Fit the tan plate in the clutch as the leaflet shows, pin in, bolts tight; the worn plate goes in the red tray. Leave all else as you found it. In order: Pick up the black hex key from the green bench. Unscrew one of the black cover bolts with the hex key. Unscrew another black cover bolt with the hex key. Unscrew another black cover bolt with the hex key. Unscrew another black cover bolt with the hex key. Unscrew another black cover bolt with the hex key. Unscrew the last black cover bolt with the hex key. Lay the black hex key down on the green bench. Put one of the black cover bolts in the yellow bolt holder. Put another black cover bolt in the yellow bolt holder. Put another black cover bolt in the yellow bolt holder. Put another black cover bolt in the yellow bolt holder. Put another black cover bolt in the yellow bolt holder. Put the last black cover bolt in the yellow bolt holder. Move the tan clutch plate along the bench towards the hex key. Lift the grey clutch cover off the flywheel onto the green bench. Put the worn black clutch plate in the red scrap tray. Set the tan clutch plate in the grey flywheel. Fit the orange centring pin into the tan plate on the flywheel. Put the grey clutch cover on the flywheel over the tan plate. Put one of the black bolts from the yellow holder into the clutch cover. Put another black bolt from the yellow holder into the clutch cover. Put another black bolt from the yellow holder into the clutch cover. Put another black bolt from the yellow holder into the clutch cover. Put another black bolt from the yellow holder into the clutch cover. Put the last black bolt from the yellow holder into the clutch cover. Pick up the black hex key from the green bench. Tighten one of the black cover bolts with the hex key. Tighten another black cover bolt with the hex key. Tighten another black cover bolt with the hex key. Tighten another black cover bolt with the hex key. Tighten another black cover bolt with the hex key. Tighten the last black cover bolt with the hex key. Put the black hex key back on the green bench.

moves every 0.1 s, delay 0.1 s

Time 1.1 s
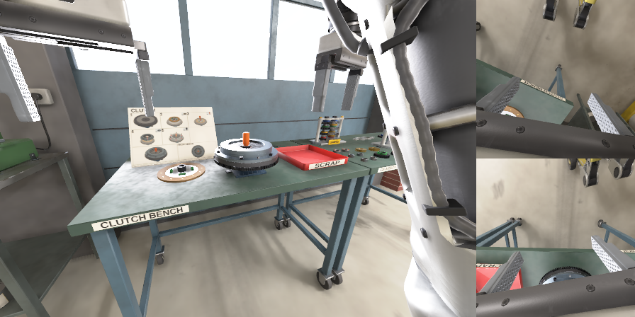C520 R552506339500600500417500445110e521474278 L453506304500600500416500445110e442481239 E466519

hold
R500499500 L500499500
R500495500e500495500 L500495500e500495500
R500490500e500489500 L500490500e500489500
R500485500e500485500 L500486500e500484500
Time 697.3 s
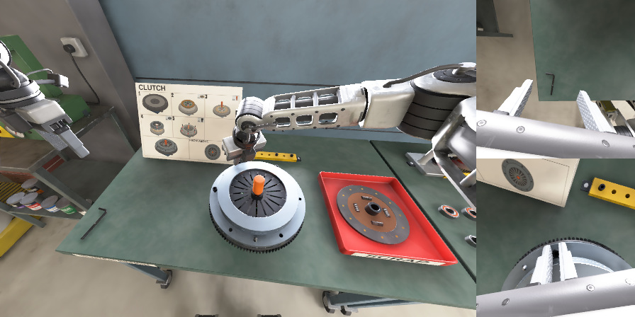C545 R501598340489596527592500539012e573528302 L395569323500600500594500465072e374530256 E500545

hold
hold
R499501500500501500510
hold
hold
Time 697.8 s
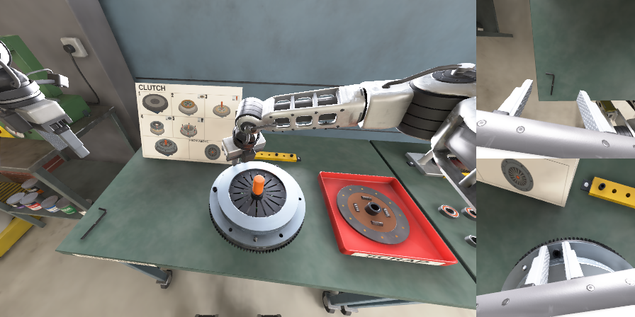C545 R501598340489596527592500539022e573528302 L395569323500600500594500465072e374530256 E500545

hold
R500499500
R500495501
R500489501
R500484502
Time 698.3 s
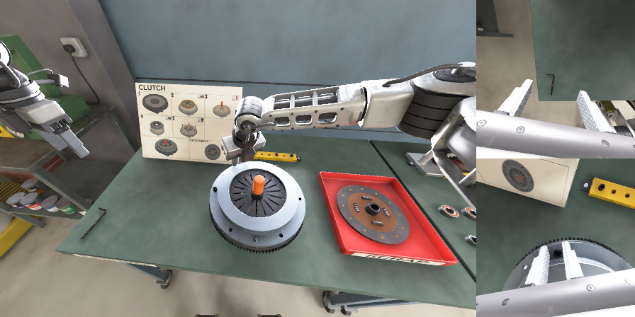C545 R501596341489596527592500539022e573527302 L395569323500600500594500465072e374530256 E500545

R501481505
R506483513500499500500
R512491523501498501500
R519504536503497502500e509505498
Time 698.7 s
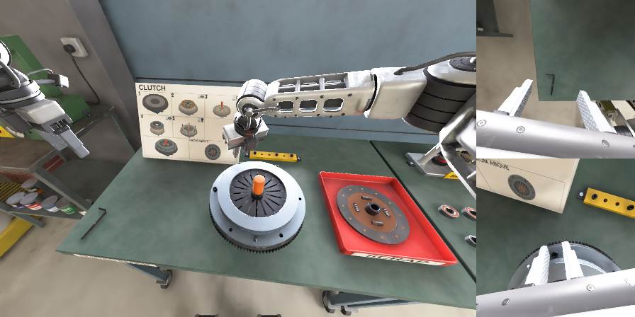C545 R504590346488595528592500540022e575524302 L395569323500600500594500465072e374530257 E500545

R523517545505496503500e508514499
R525526549506495503500e506520499
R524530547505495502500
R522533542504496502500
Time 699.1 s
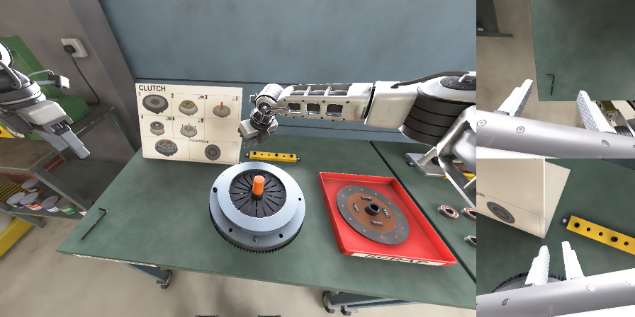C545 R513598364483593533589500545022e577530301 L395569323500600500594500465072e374530256 E500545

R517535534504497502500
R509536518
R502534506
R499527500
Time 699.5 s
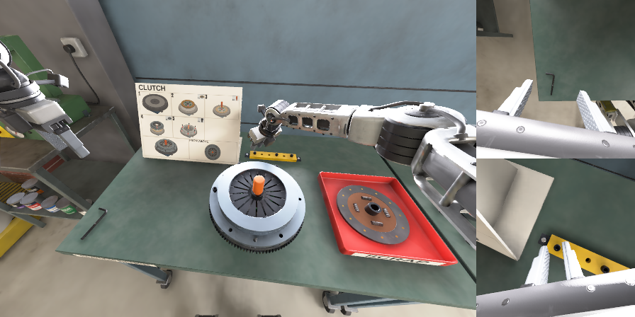C545 R519615375480591535587500549022e572543302 L395569323500600500594500465072e374530256 E500545

R500518500
R499508500
R499502500
hold
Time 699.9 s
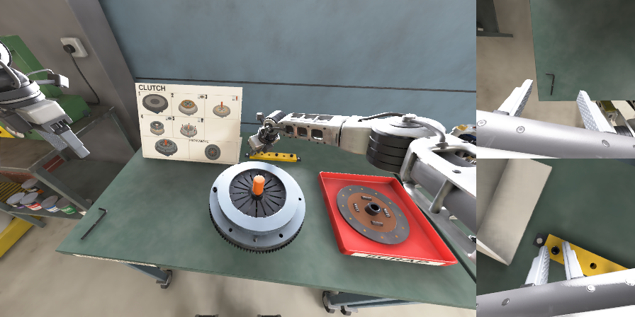C545 R519620375480591536587500549022e571546301 L395569323500600500594500465072e374530256 E500545

hold
hold
R500500500500500500478
hold
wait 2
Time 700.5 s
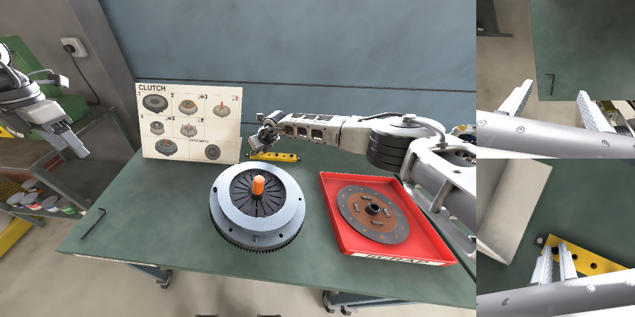C545 R519620375480591536587500549012e571546301 L395569323500600500594500465072e374530256 E500545

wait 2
R500499500
R500490500
R500477500
R503466493500498500500
R507460484499496500500
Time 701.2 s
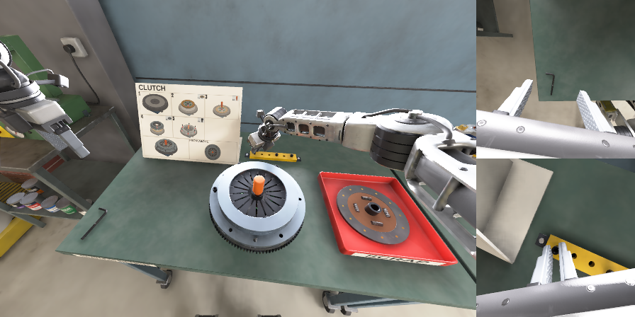C545 R519613375480591536587500549011e575541301 L395569323500600500594500465072e374530256 E500545

R512457471499492500500
R517457458500487500500
R520460449500481500500
R521466445499475500500e549481469
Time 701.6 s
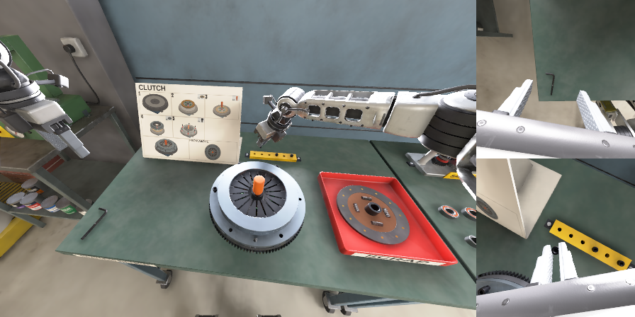C545 R524597363476591533581500559011e588532296 L395569323500600500594500465072e374530256 E500545

R523475441499472500500
R524485437499470500500
R525492435499470500500
R526496434499470500500
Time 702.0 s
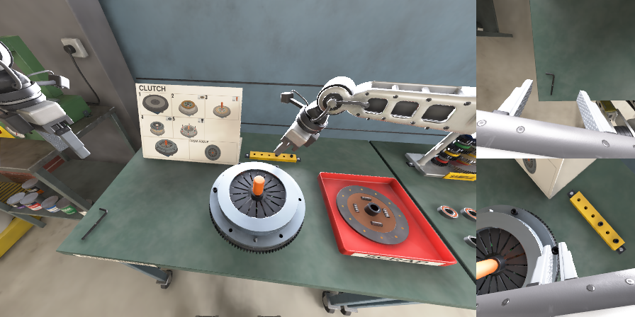C545 R535585334464591520547500588011e613528277 L395570323500600500594500465072e374530256 E500545

R525498437499474500500
R523499443499480500500
R514509462499487500500
R503523484
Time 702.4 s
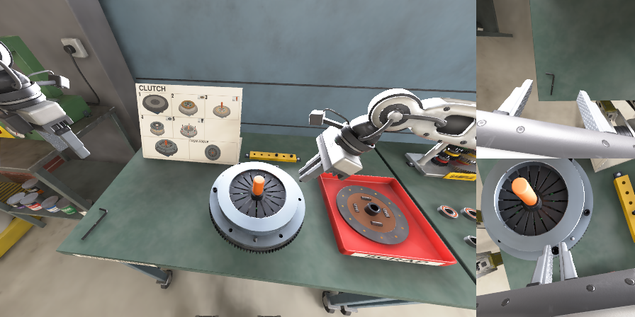C545 R545584309460591506515500599011e623530260 L395570324500600500594500465072e374530256 E500545

R496528497
R495524501e497503507 Le501500500
R498515501
hold
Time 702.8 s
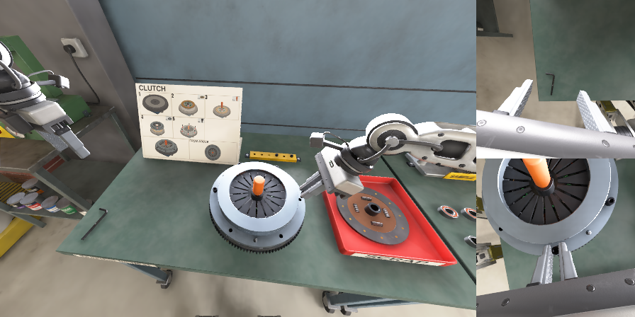C545 R544595307460591504512501599011e622532262 L395569323500600500594500465072e374530256 E500545

R500501500
hold
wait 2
R500502500
R500503500501500500500
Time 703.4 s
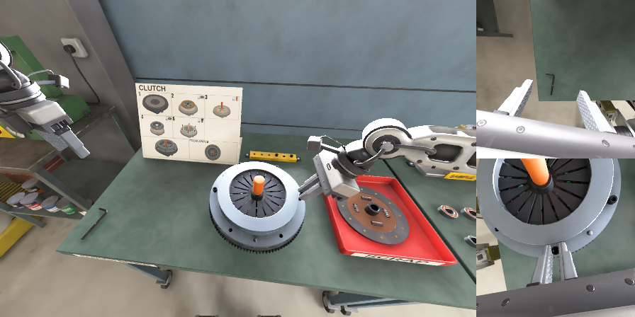C545 R544595307460591505512501599011e622532262 L395569323500600500594500465072e374530256 E500545

R500503500
R500503500
R500504500
R500504500
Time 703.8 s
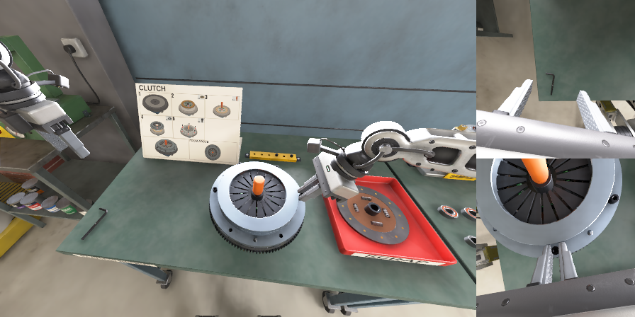C545 R544597307460591505512500599011e622533262 L395569323500600500594500465072e374530256 E500545

R501504500
R501504500
R500503500
R499502500
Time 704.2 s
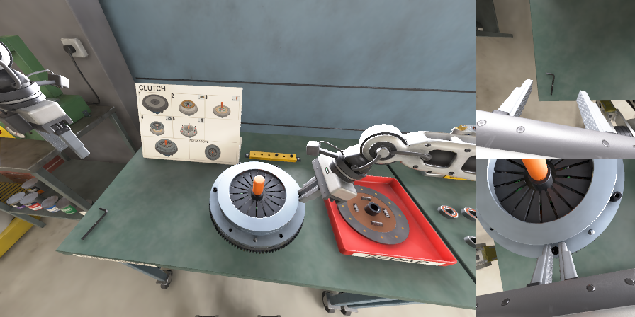C545 R544599307460591505512500599012e622533262 L395569323500600500594500465072e374530256 E500545

hold
hold
R499501500500500500510
hold
hold
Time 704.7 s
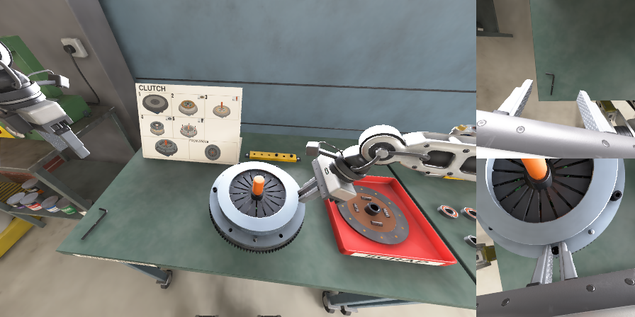C545 R544599307460591505512500599022e622533262 L395569323500600500594500465072e374530256 E500545

hold
R501499499
R502495499
R504489500
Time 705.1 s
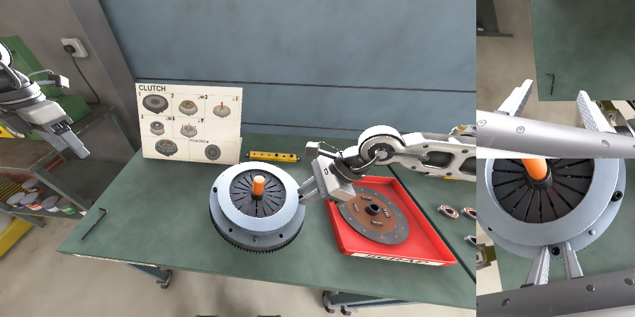C545 R544599307460591505512500599021e622533262 L395569323500600500594500465072e374530256 E500545

R507483500
R508482503500498499500
R509488515499494497500
R509495530499488494500
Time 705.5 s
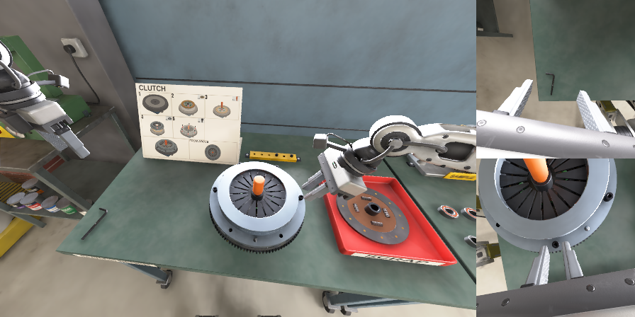C545 R547592308461592504510500600021e623531261 L395569324500600500594500465072e374530257 E500545

R509503546501479490500
R510510556502471487500e465496551
R511518560504466485500e458499552
R512523561507463484500e454502547
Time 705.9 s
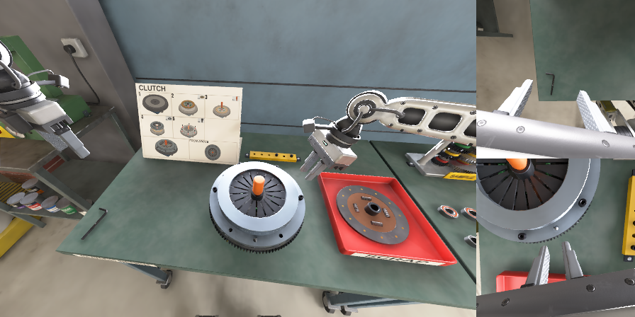C545 R551594329476597494475500597021e609530281 L395569323500600500594500465072e374530256 E500545

R512527561509463484500
R511527562511464486500
R510527562511468489500
R509527557510475491500
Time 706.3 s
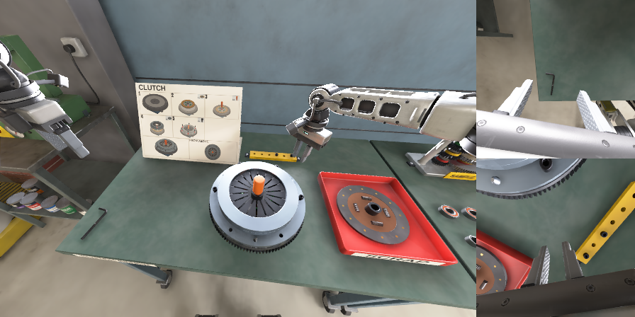C545 R556605356499600500428500569021e589535296 L395569323500600500594500465072e374530256 E500545

R507528541507484494500
R504528524505491497500
R502525511503496499500
R501519503
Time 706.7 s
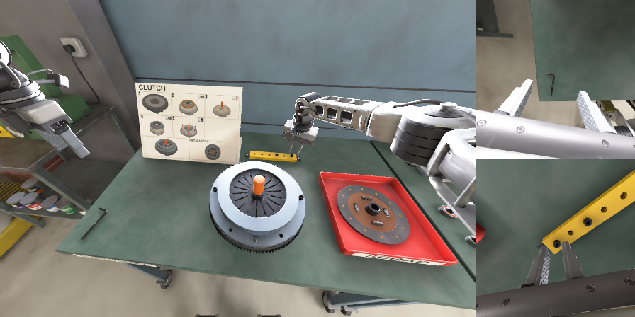C545 R559615370505600508415500553021e578541300 L395569323500600500594500465072e374530256 E500545

R501510501
hold
R500501500
hold
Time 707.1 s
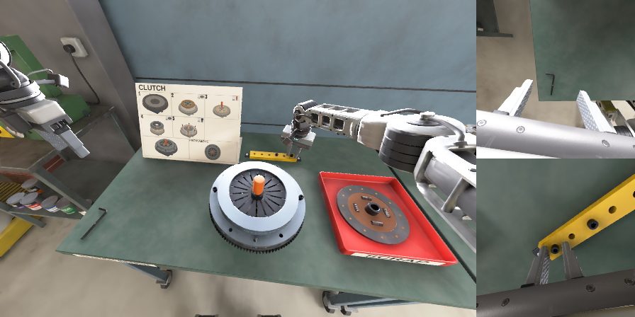C545 R559620371505599509415500552021e576544300 L395569323500600500594500465072e374530256 E500545

R500500500
R500500500500500500478
hold
hold
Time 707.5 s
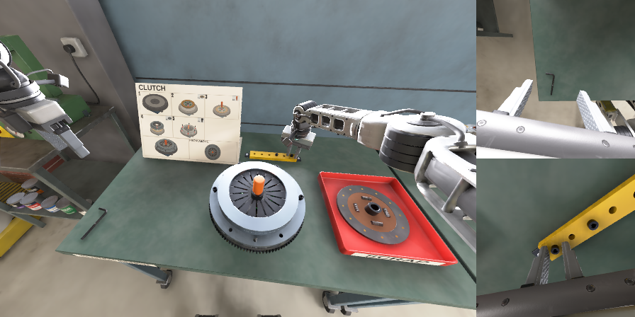C545 R559620371506599509415500552012e576544300 L395569323500600500594500465072e374530256 E500545

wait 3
R500499500
R500491500
R500479500
R498470493500504500500
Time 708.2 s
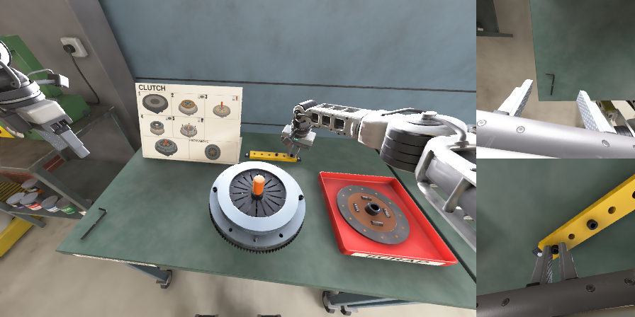C545 R559618371506599509415500552012e578542300 L395569323500600500594500465072e374530256 E500545

R495466482500509500500
R490466469500515500500
R486468457499522500500
R484469449499529500500e525475487
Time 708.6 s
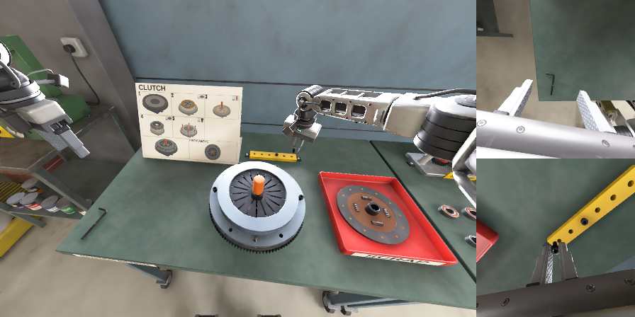C545 R555603361507599509425499566012e590531296 L395569323500600500594500465072e374530256 E500545

R483469446499536500500e520474487
R482470445499542500500
R481473444498545500500
R481479443499547500500
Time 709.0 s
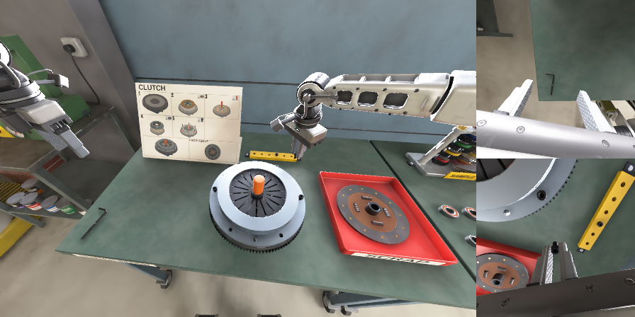C545 R547589338510599504472499596012e597521291 L395569323500600500594500465072e374530256 E500545

R480488441499549500500
R479495440499550501500
R479498441499549500500
R479499440499547500500e498493500
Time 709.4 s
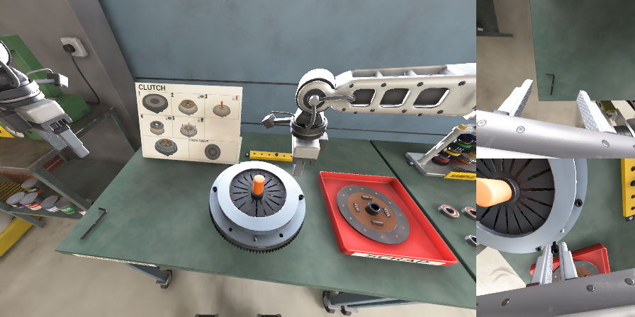C545 R540585316510599497534499594012e599519289 L395569323500600500594500465072e374530256 E500545

R478499439499543500500e495491502
R478500442499537500500e491493505
R481502449499529500500e489495507
R486508464499520501500
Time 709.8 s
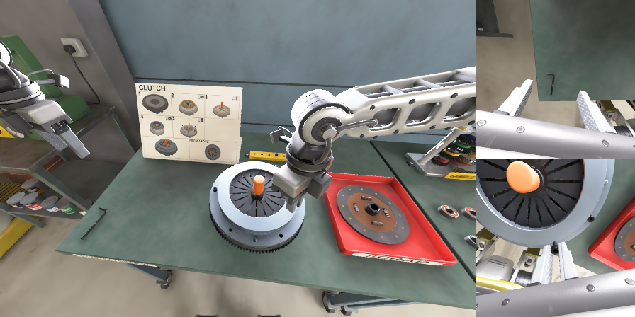C545 R529585287506599492586499551012e596515290 L395569323500600500594500465072e374530256 E500545

R491519485499510501500
R495525499
R498523504
R499516503
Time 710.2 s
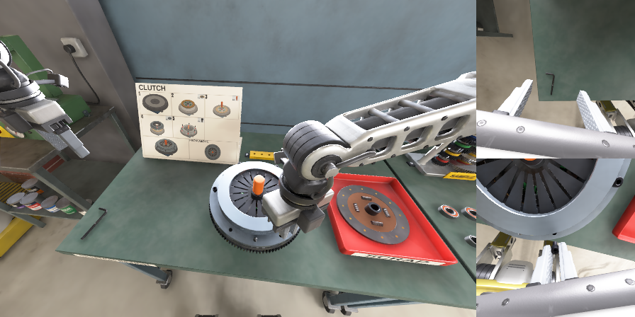C545 R526593281504599490592500539012e593521293 L395569323500600500594500465072e374530256 E500545

R499508501
hold
hold
hold
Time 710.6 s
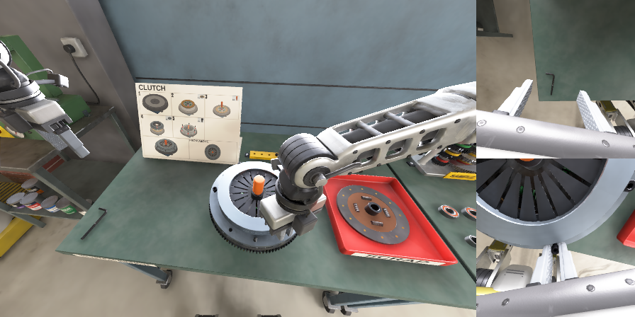C545 R526596282504599490592500539012e593522294 L395569323500600500594500465072e374530256 E500545

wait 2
R500501501
R500503500501500500500
R500504500
R500504500
R500504500
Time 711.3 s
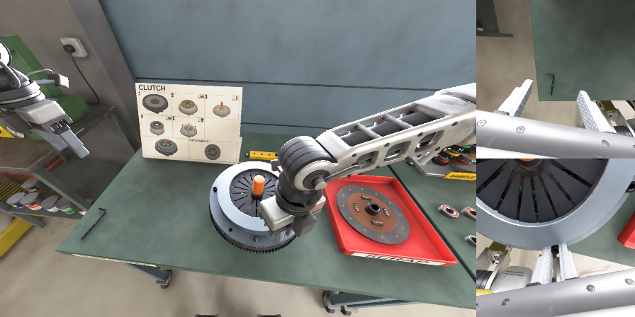C545 R526597282504600491592500539012e592523294 L395569323500600500594500465072e374530256 E500545

R500504500
R500504500
R500504500
hold
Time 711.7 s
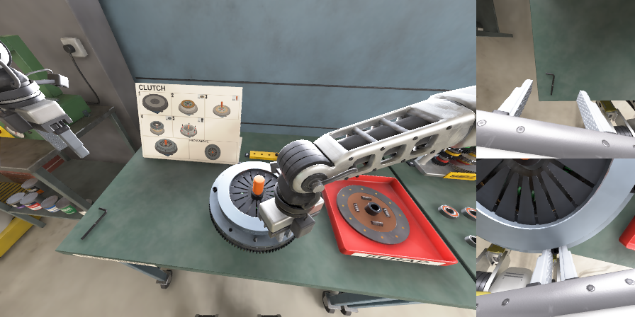C545 R526599282504599491592500539012e592524294 L395569323500600500594500465072e374530256 E500545

hold
R499501499500500500510
hold
hold
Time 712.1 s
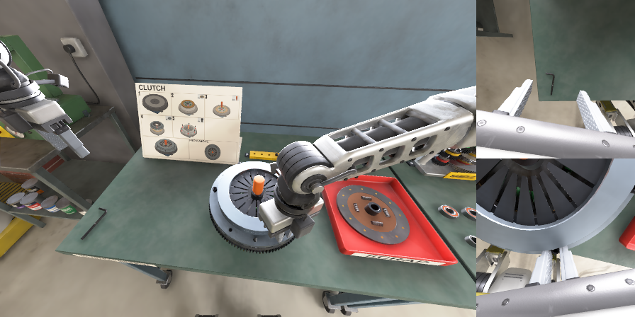C545 R526599282504600491592500539022e592524294 L395569323500600500594500465072e374530256 E500545

hold
R501499500
R501496500
R500491500
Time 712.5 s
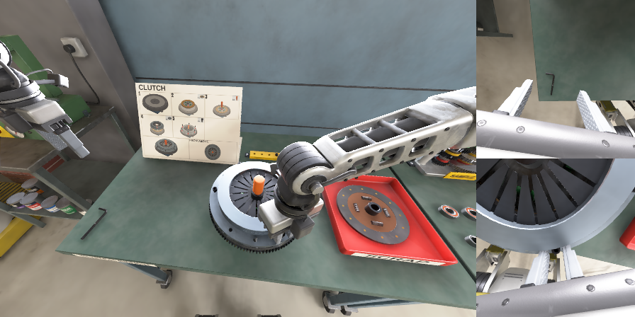C545 R526599282504600491592500539022e592523294 L395569323500600500594500465072e374530256 E500545

R500485499
R501481499500499500500
R504480505499495500500
R507481515499489500500
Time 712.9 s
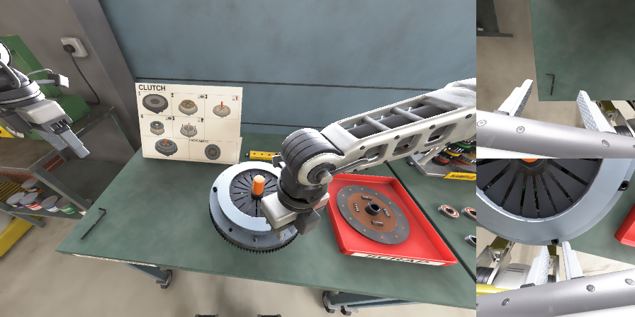C545 R527591283504599491591500542022e594519292 L395569323500600500594500465072e374530256 E500545

R509488535499478500500
R510497554500467499500e499499500
R511502561499459499500e496500503
R511502561499453499500
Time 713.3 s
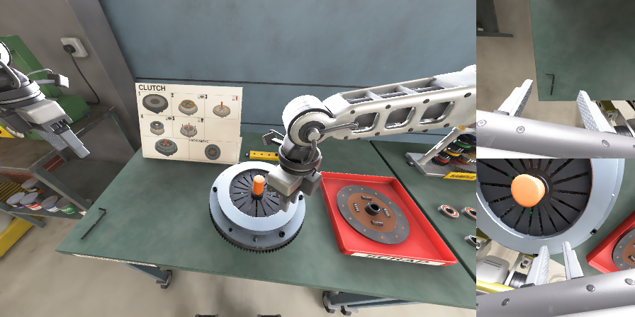C545 R530588300508599492570500572022e595518291 L395569323500600500594500465072e374530256 E500545

R511502560500450499500
R510502560501449498500
R509503561501448498500
R509508560501449499500
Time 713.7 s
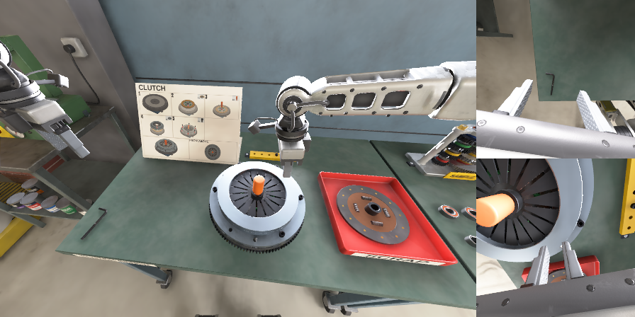C545 R536589329514599501493500600022e590521295 L395569323500600500594500465072e374530256 E500545

R509514559501450499500e487510508
R508523559502452499500e484512509
R507531560502454499500
R508535559502461499500
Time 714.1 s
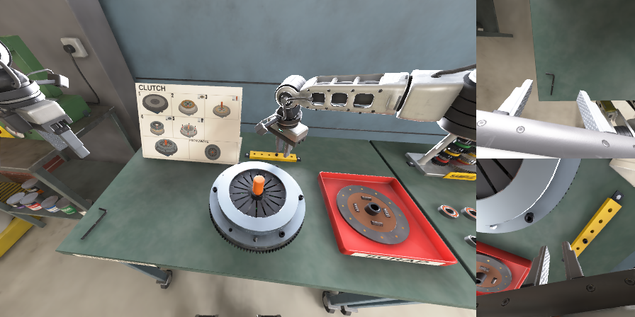C545 R540598355511599511429501570022e583527299 L395569323500600500594500465072e374530256 E500545

R507534555502469500500
R505535539502479500500
R502537521502489500500
R500532510502495500500
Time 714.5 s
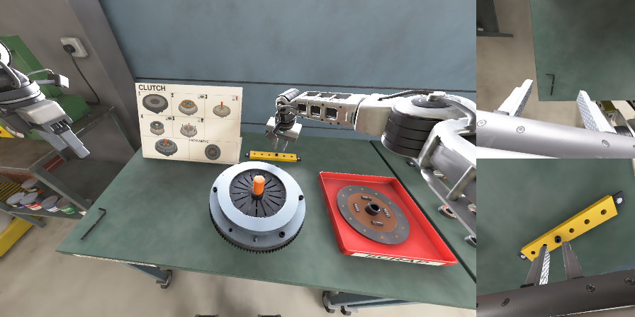C545 R543614371507599514410500544022e572539302 L395569323500600500594500465072e374530256 E500545

R499524504
R499513501
hold
hold
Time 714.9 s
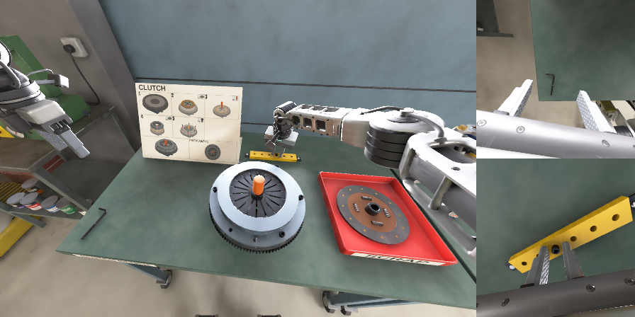C545 R543620372507599516409500542022e569543302 L395569323500600500594500465072e374530256 E500545

R500500499500500500478
hold
R500500500
hold
hold
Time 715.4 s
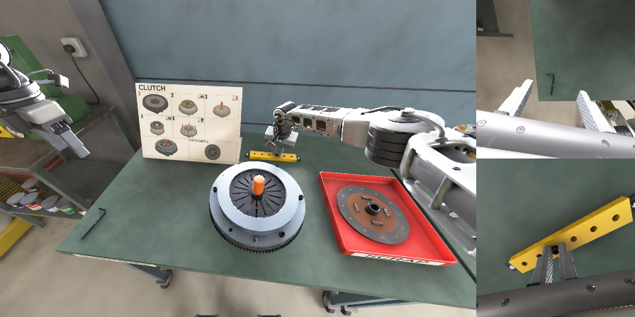C545 R543620372507598516409500542012e569543302 L395569323500600500594500465072e374530256 E500545

hold
R500499500
R500489500
R499477499
R496467493
R492463485500501500500
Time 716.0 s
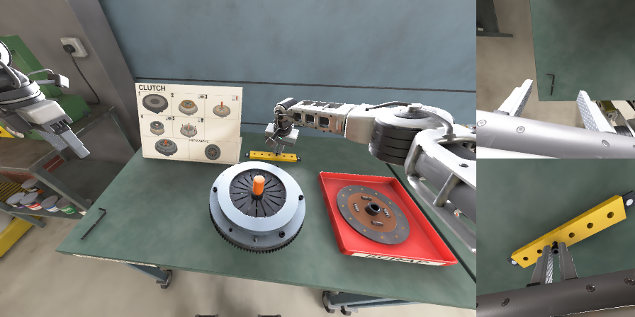C545 R542613372507598516409499542012e573538302 L395569323500600500594500465072e374530256 E500545

R486461473
R481460463499502500500
R478461457499503500500
R476463455499503500500
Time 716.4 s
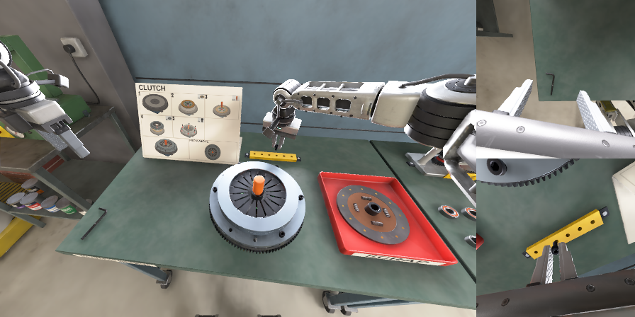C545 R535596359507598516410499544012e582526299 L395569323500600500594500465072e374530256 E500545

R474467453499503499500
R473470451499504499500e500476496
R472472449499504500500
R472474449499504500500
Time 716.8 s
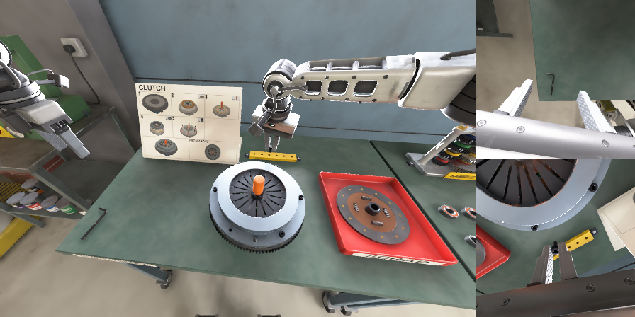C545 R524581338509598516413500549012e583516297 L395569323500600500594500465072e374530256 E500545

R472479448499505500500
R471485446499505500500
R470494445499504500500
R470504445499504500500e470492506
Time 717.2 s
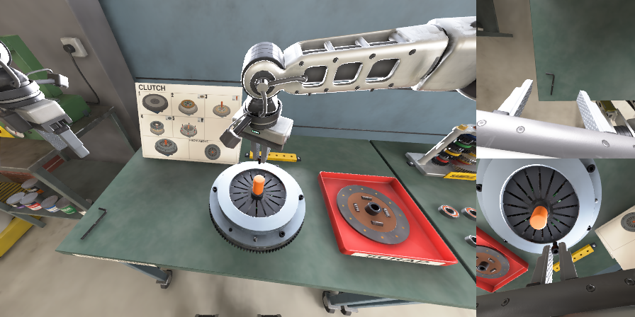C545 R511573315509598515416500555012e575510298 L395569323500600500594500465072e374530256 E500545

R470514447499504500500e465496507
R472522449500503500500
R476524455500503500500
R480523464
